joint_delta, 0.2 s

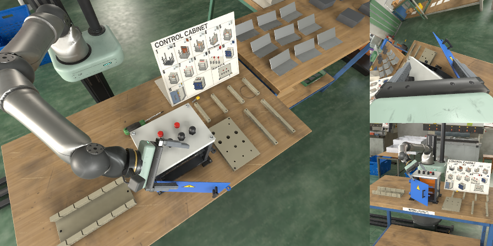R joints 27 75 73 53 -19 49 -24, 812 139 240, 36 77 -53, 56 -63 -54, 110. Torso joints 591. Base. Camera 933 75 750, -40 26 -88, 52 85 2

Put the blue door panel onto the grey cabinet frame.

R497487486513501482533500 B500500500
